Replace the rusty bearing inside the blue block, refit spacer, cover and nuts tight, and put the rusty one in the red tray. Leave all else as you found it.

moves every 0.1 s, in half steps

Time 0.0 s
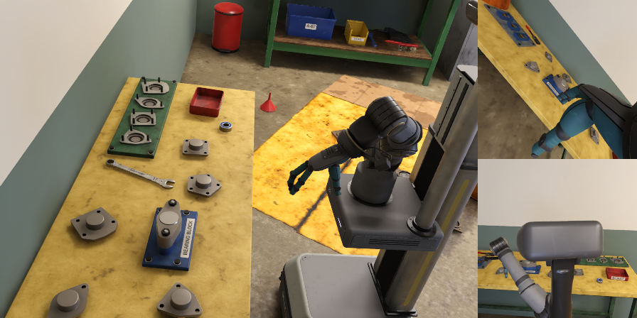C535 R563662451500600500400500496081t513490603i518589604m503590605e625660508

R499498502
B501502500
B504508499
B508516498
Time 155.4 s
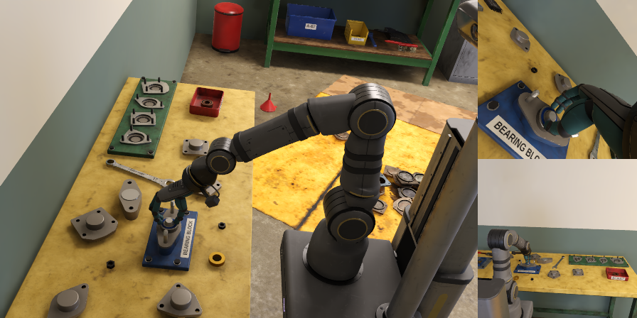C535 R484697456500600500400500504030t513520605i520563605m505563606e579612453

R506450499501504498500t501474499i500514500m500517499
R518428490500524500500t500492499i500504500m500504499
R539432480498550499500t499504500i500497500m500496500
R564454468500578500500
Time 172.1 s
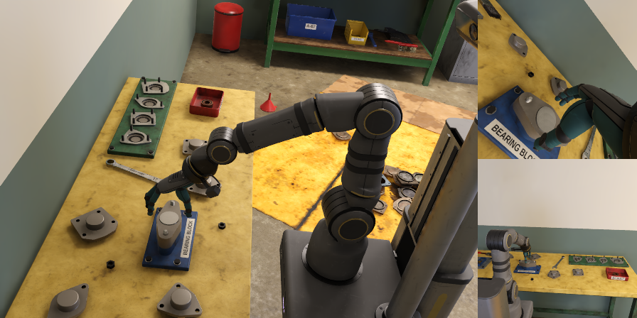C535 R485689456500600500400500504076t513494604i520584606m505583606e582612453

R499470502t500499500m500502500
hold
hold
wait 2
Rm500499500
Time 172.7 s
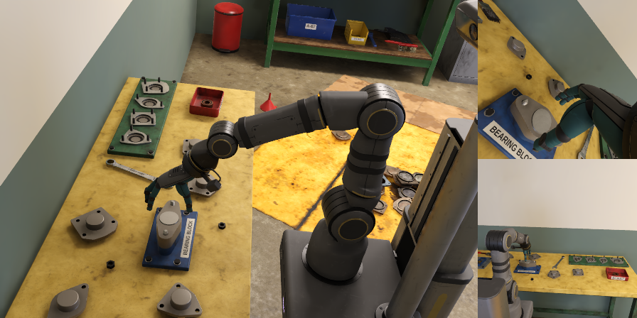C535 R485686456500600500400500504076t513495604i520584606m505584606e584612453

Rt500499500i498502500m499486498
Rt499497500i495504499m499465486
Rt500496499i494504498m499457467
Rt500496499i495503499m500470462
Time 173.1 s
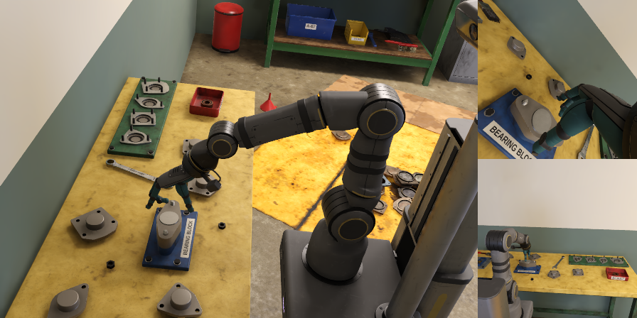C535 R485686456500600500400500504061t513491604i515587605m504543583e584612453

Rm501487472
Rm501497488
Rm501499495
Rm500500498
R496502502501500503500t500505501i500491499
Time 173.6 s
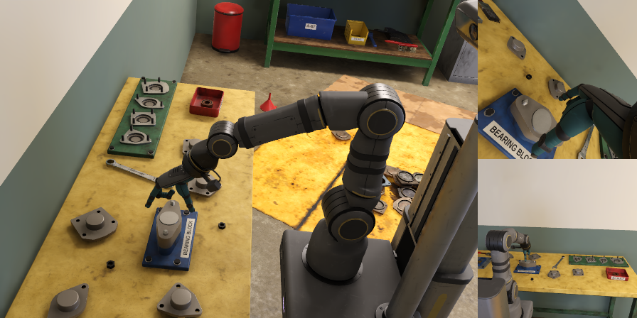C535 R485686456500600500400500504061t513489603i513589604m505536563e584612453

R486506503501500506500t500509500i500485492
R466508504500498507500t500512495i500484488
R442508505499494504500t500513488i500489488
R436504506499478502500t500511487i500490494
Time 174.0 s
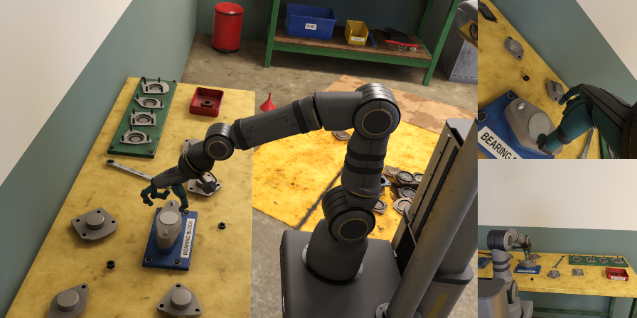C535 R480687456497600500400497503037t513503599i513570593m505536562e580612453

R451504506500454500500t500511491i500491498
R468500505499432502500t500511496i500495500
R485500505499414502500t500506499i500498499
R496498502498400503500t501511498i502488496m500500498
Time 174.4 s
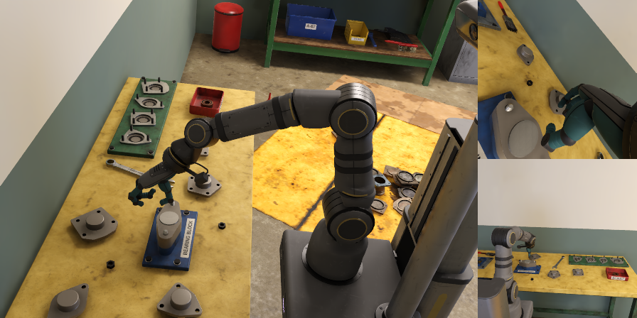C535 R474688457498600500402498478022t513515591i514562592m505536562e570613454

R530498510498402503500t500501500i500498500m500501500
R570496521498412503500t501500500m500500501
R610496533499432502500t500497501m500500501
R636498541500450500500t501500500
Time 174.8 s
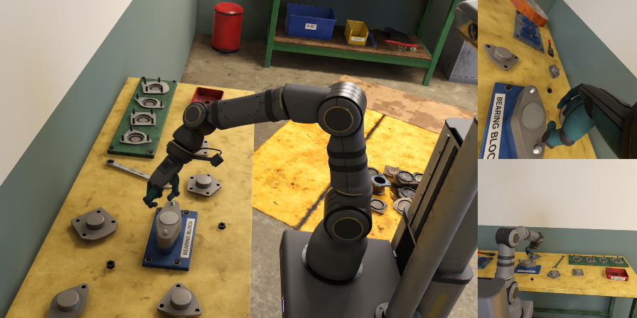C535 R480688459497600498427497432017t514518591i514559591m505537562e568614456

R648502544501460498500t500501500
R651508546499464497500
R634530540499462497500
R610560533499460497500
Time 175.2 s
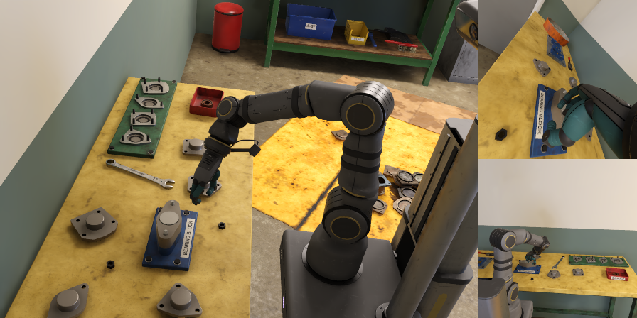C535 R506689467497600497447496415017t514519591i514560591m505537562e580612456

R571582520501460498500
R540592512501464498500
R514578504501472498500
R504558501501482498500
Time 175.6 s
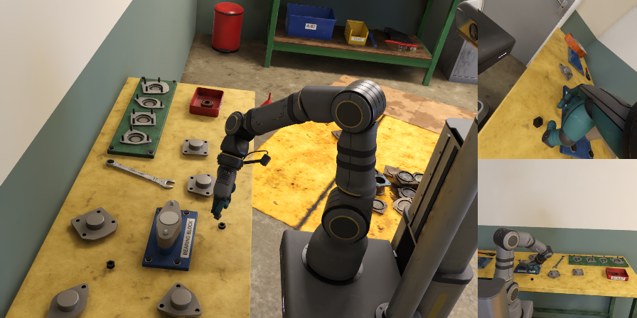C535 R515701469498600496464496407017t514519591i514560591m505537562e574613458

R500532500501490498500
R500514500
hold
hold
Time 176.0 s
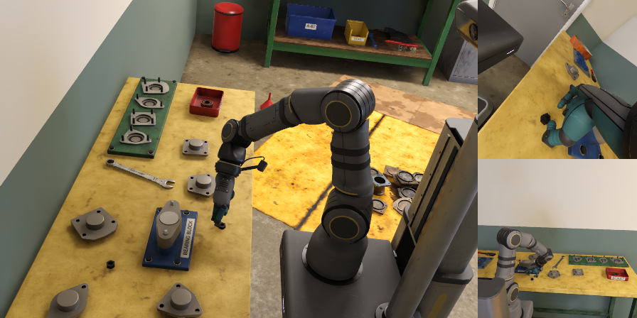C535 R515706469499600497470497405017t514519591i514560591m505537562e570614459

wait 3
R501508503
R502518504
R501526506
R501530503
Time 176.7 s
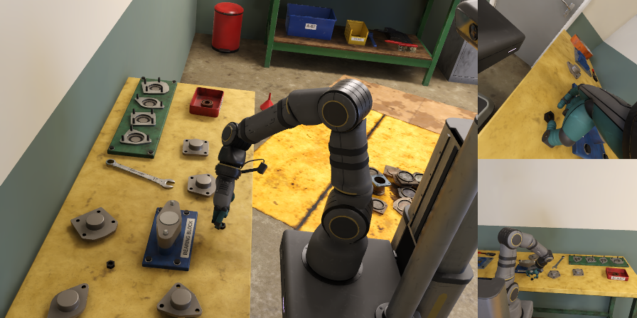C535 R516709470499600497470497405017t514519591i514560591m505537562e569614460

R501528503
R499524502
hold
hold
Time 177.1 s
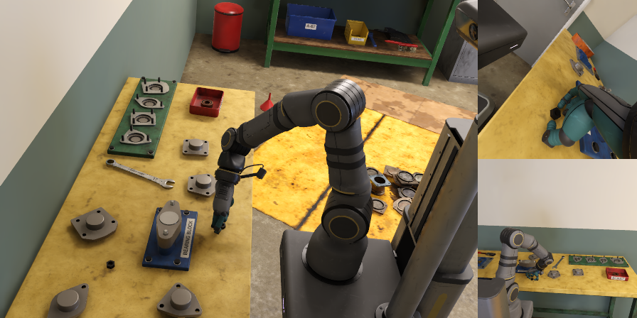C535 R516713470499600497470497405017t514519591i514560591m505537562e566615461

R500502500
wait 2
Rt500503500i500497500
Rt501505500i501495500
hold
Ri501495500
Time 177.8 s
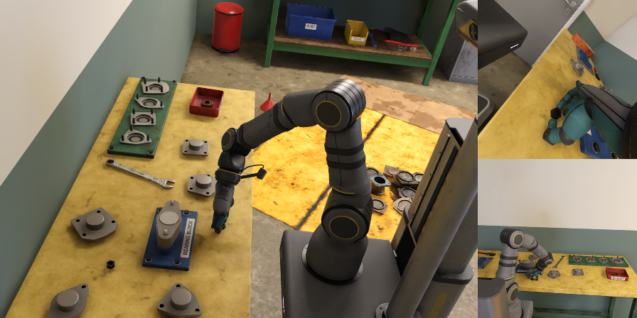C535 R516713470499600497470497405011t514522590i515556591m505537562e566615461

Rt500502500i500495500
Ri500495500
Rt500502500i500495500
Rt500499500i500499500
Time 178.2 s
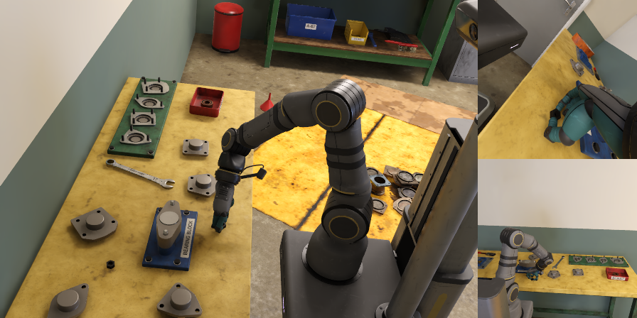C535 R516713470499600497470497405007t514524590i515551592m505537562e566615461

Rt500503498i500497498m500500498
Rt500507497i501494496m500500497
R499498502t501509497i502493496
R499488502t501509497i502491496m500500497
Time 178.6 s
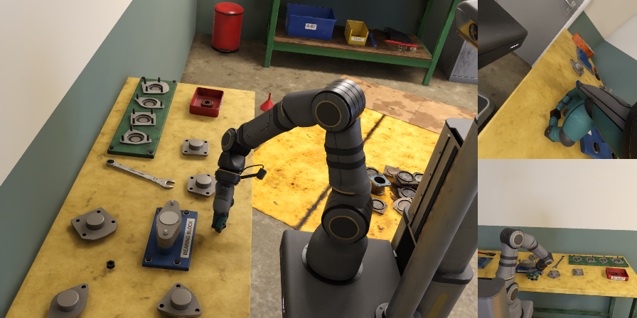C535 R516713470499600497470497405006t514525590i515551591m505537560e566615461

R499474502500498500500
R498450499500490500500m500500497
R496426499500478500500
R484398499500458500500
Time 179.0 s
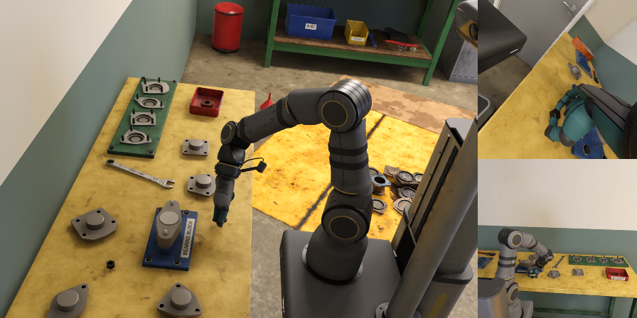C535 R516708470499600497473497404006t514525590i516550592m505537557e569614460

R468386498500440500500m500500498
R437402497500416500500
R408434495498396499500
R386468492498386499500m500501498
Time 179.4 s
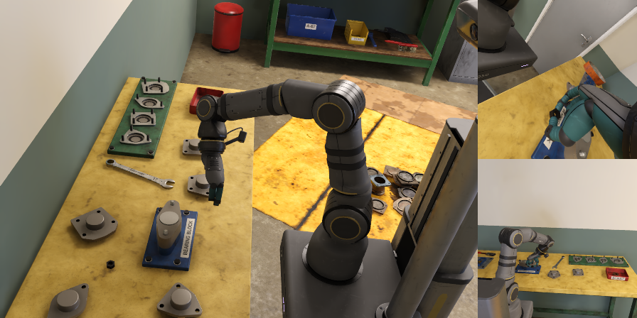C535 R508690470500600497516497401006t515525590i516551592m505537555e563616460

R377490491498384499500
R388502492500394500500
R407510492500410500500
R438520496500436500500
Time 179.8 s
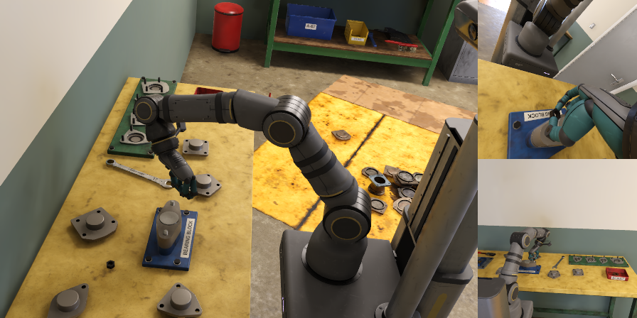C535 R489689468503600498570497429006t515525590i516550592m505538553e541630463

R466524497500460500500
R486520500
hold
hold
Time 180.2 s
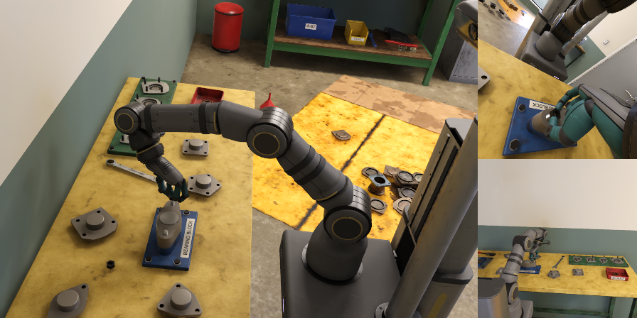C535 R485692468503600499581496442006t515525590i516550592m505538553e535636463

R500500500499500502500
hold
hold
hold
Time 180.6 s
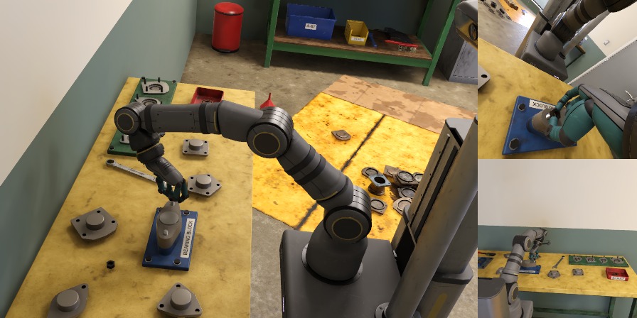C535 R485692468503600498581497442006t515525590i516550592m505538553e535635463

R502506501
R503512499
R503516499
R501516498
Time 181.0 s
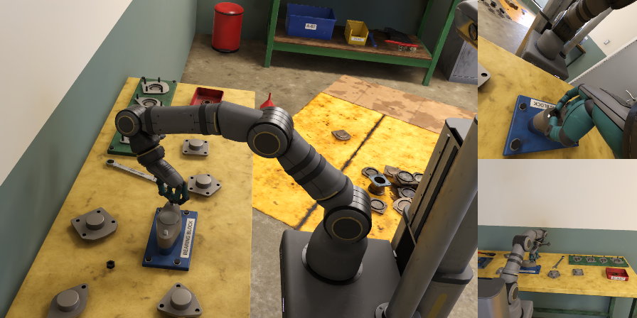C535 R485694468503600498581497442006t515525590i516551592m505538553e535635463

Rt502509496
hold
hold
R499502502498510499500t502511495i501489494
